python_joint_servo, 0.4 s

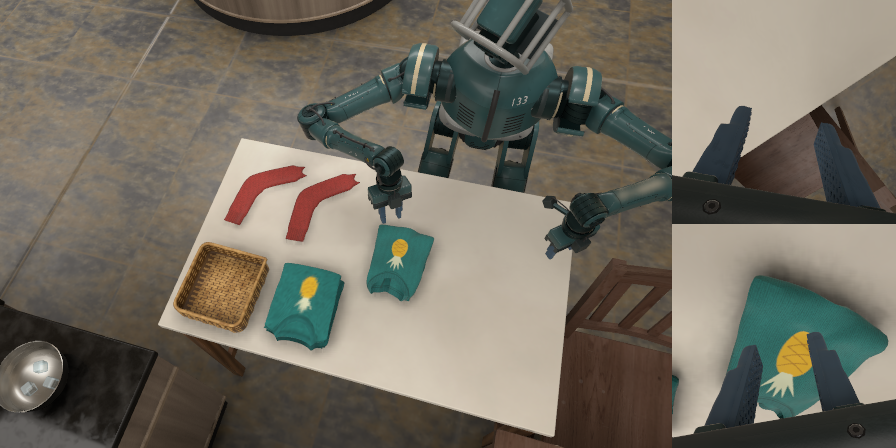R joints 70 56 -61 124 79 -96 26, 414 -207 108, 21 9 -97, -59 80 -5, 36. L joints 104 54 -90 107 -79 98 -86, 434 240 164, 0 0 -100, -65 76 0, 50. Torso joints 306. Base. Camera 1095 -58 1407, -42 -20 -88, -28 96 -8
right.servo_j([1.222, 0.984, -1.057, 2.166, 1.377, -1.679, 0.455])
right.gripper.move(0.036)
left.servo_j([1.808, 0.938, -1.578, 1.865, -1.382, 1.711, -1.502])
left.gripper.move(0.050)
torso.move(0.306)
base.move(0.000, 0.000, 0.000)

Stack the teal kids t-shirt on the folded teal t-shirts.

right.servo_j([1.215, 1.010, -1.063, 2.163, 1.378, -1.652, 0.127])
